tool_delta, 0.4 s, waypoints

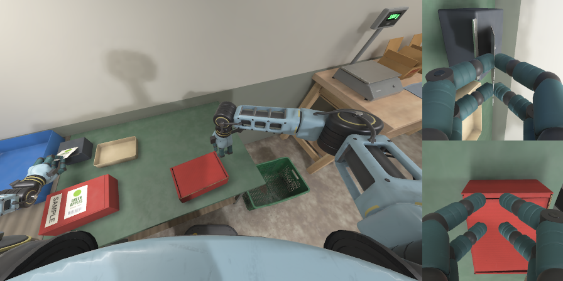R 46 547 328, 0 100 0, 41 0 -91, 13, tips 19 -15 131, 19 15 131, -19 15 131, -19 -15 131. L -709 586 297, -32 42 85, -15 -91 40, 0, tips 19 8 129, 19 -4 128, -19 -5 128, -19 7 129. Base. Head 0 55. Camera 712, 0 82 57, 100 0 0

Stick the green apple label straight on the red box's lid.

R500500500500500500501t500500500i500500500m500500500r500500500 L358491416495501500500t500492497i500511494m500511494r500486493 B500500500
